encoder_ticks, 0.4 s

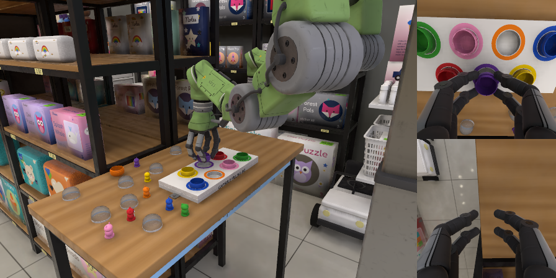R joints 28 -7 74 28 140 117 22, 482 -416 80, 0 0 -100, 0 100 0, 27, tips 18 -22 147, 18 21 147, -18 22 147, -18 -22 147. L joints -29 -18 60 60 45 -128 -15, 427 3 55, 0 1 -100, 0 100 1, 25, tips 19 20 146, 18 -21 146, -18 -22 146, -18 21 146. Torso joints 772. Base. Camera -105 649 403, 59 -74 -33, -79 -62 -2
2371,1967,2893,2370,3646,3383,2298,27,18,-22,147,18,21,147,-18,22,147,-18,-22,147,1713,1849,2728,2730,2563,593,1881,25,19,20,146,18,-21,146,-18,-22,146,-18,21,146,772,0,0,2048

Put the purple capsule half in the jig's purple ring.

2372,1967,2893,2370,3646,3383,2297,27,19,-22,147,18,22,147,-18,21,147,-18,-22,147,1713,1849,2725,2731,2562,600,1876,10,19,16,145,18,-15,144,-18,-16,144,-18,15,144,772,0,0,2048
